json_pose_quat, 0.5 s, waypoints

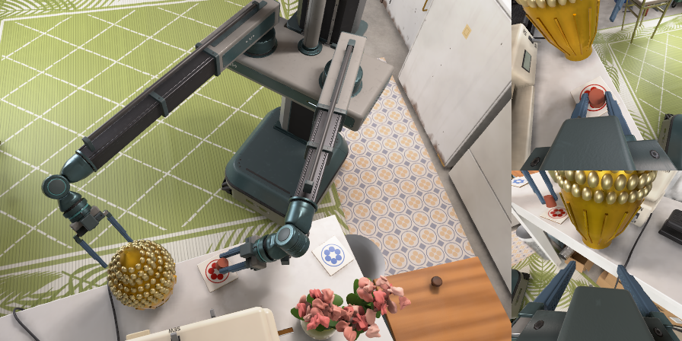R 915 -79 58, 12 76 -64, 99 -15 1, 80. L 777 188 49, 41 -60 -68, -83 -56 0, 31. Camera 1041 439 1170, -43 -26 -86, -54 84 2
{"right": {"position": [0.915, -0.079, 0.058], "rotation": [0.273, -0.686, -0.593, -0.322], "gripper": 0.080}, "left": {"position": [0.777, 0.188, 0.049], "rotation": [0.186, 0.811, -0.428, 0.352], "gripper": 0.031}}

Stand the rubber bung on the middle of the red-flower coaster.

{"right": {"rotation": [0.274, -0.686, -0.592, -0.322]}, "left": {"position": [0.792, 0.181, 0.043], "rotation": [0.180, 0.819, -0.426, 0.338], "gripper": 0.000}}
